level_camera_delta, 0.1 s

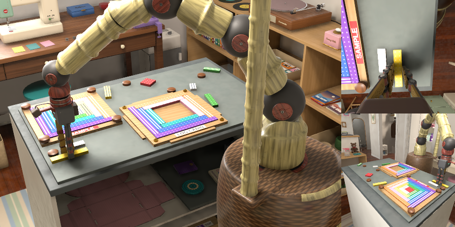R -362 880 1309, 0 100 0, 47 0 -88, 24. Base. Camera 920, -2 50 87, 100 3 0

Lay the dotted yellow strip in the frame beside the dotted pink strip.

R501490501500500500494 B500500500
